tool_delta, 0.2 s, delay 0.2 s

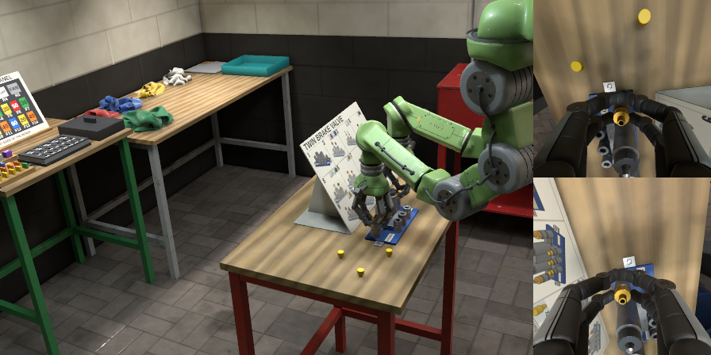R 337 818 1641, 0 100 0, 78 0 -63, 0, tips 18 -9 143, 18 1 140, -18 18 146, -18 -17 146. L 227 818 1461, 0 100 0, -79 0 62, 0, tips 18 8 143, 18 -3 141, -18 -18 146, -18 17 146. Base. Camera 882, -4 41 91, 100 9 0

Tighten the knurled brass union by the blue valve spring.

R495512500500501587524t500485504i500522506m500503500r500497501 L497512499499500587526t500515503i500481506m500498500r500504500 B500500500
